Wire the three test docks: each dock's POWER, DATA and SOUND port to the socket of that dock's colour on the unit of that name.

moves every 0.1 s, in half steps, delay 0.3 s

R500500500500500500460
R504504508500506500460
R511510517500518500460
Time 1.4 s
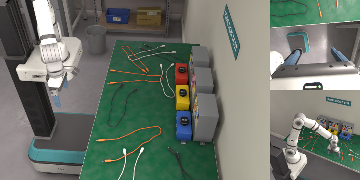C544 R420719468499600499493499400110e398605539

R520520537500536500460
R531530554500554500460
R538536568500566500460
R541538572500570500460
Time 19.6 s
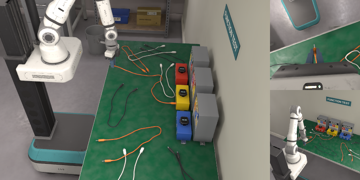C544 R468762580500600500545500589009e441615578

R518476463500572500500
R518480463498572500500
R518482463498572500500
R516482463500572500500
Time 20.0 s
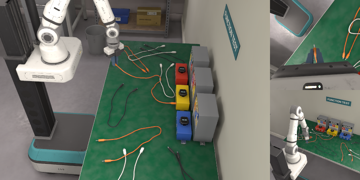C544 R472756572500600500585500553009e435612572

R516482463500572500500
R516482463500572500500
R518480463500572500500
R518480461500572500500
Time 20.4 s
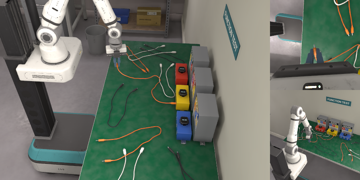C544 R475752564500600500600500502009e433610568

R518482463498572500500
R516482463498572500500
R516482463500572500500
R516480463500572500500
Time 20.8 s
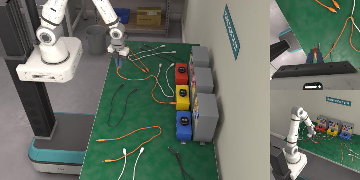C544 R479748556500600500587500450009e432610565

R518482463500572500500
R518482463500572500500
R518482463500572500500
R516482465498570500500
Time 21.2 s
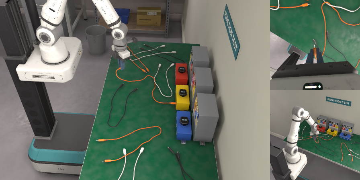C544 R483743548500600500548500413009e430610561

R512486471498556500500
R509490479500540500500
R505494488500522500500
hold
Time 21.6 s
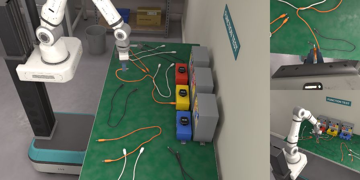C544 R486740541500600499501499400009e430610559

hold
hold
B500500498
B500500491
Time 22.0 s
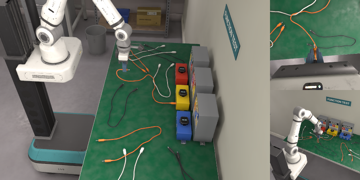C544 R487739539500600499491499400009e430610558

B500500480
B500500465
B500500452
R500500498 B500499439
B500499428
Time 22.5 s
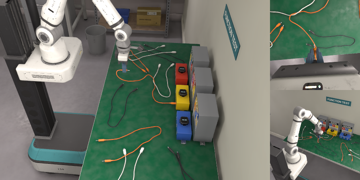C544 R486739536500600499488499401009e430610557

R498500498500502500500 B500498417
B500497407
B500496399
R500500498 B501495393
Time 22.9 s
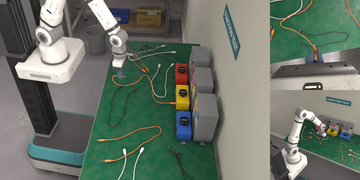C544 R479739521500600499474499403009e427610550

B501494389
B500493387
B501490388
R500500498 B502488392
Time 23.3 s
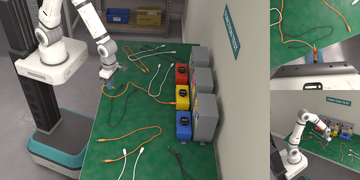C544 R465740499500600499453499412009e421610539

B500488396
B502486401
B504482412
B503484424
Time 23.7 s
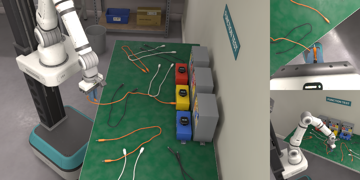C544 R442739479499600499430499428009e411610530

B501485432
B503481446
R499504492 B502480459
B500481467
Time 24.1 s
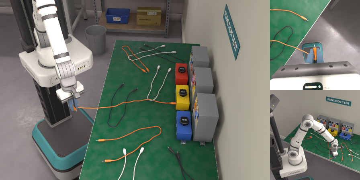C544 R426739469499600499419499441009e403610523

B500480480
R500500498500498500500 B502479490
B509478494
B520478501
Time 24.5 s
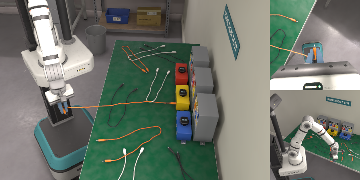C544 R418739463499600499415499448009e399610521

B530479511
B537481517
R504500500 B540482518
B540482519
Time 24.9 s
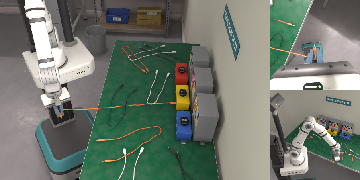C544 R417739455500600499413499450009e401610513

B537483519
B531483519
B523483519
B512483519
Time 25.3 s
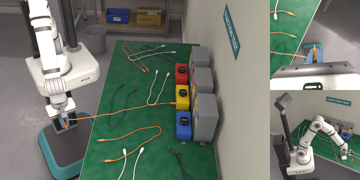C544 R426739440499600499413499451009e410610498

B503483523
B499484528
B499485533
B499485545
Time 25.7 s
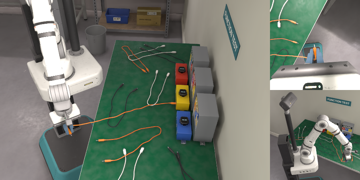C544 R432739435499600499414499449009e414610493

B499485559
R502500502 B499486570
B499487580
B499488591
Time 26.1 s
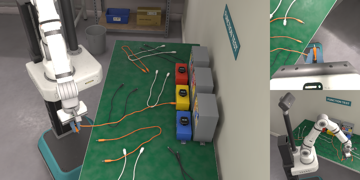C544 R441739439499600499419499441009e418610495

B499489599
R500500502 B501491604
B501492607
B502492613
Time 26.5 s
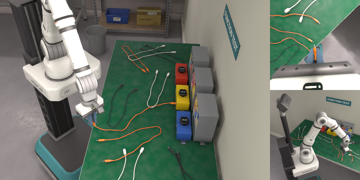C544 R458739450500600499431499427009e426610501

R498498500 B503494612
B504497605
B502496601
B503498592
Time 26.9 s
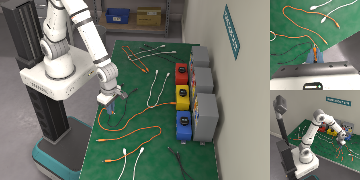C544 R477739468500600499449499414009e435610509

B504501578
R504502502 B503501568
B502501555
B502503538
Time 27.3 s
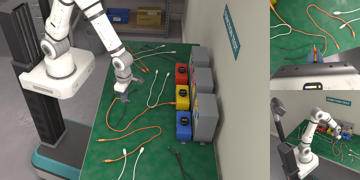C544 R491739486500600499467499406009e441610518

R502502500
hold
hold
hold
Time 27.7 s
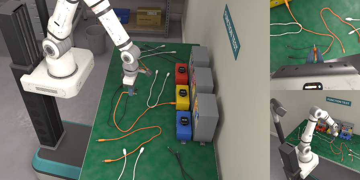C544 R496739494500600499476499403009e443610522

hold
R498498498
hold
hold
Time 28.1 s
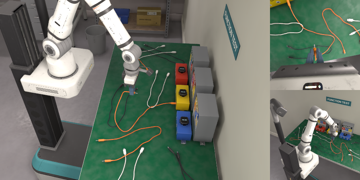C544 R497739494500600499476499403009e444610522

hold
R502500498 B500500500
R513500491
R531500482500498500500
R558502464500496500500
